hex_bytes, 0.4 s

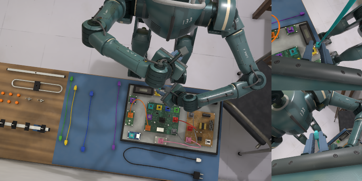R 161 939 330, 44 70 56, 79 -1 -62, 13. L 130 1299 282, -54 71 45, 66 2 75, 21. Base. Camera 1420, 1 98 21, 100 -1 0

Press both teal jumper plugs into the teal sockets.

800800800800800800FFF800800800800800800FFF800800800
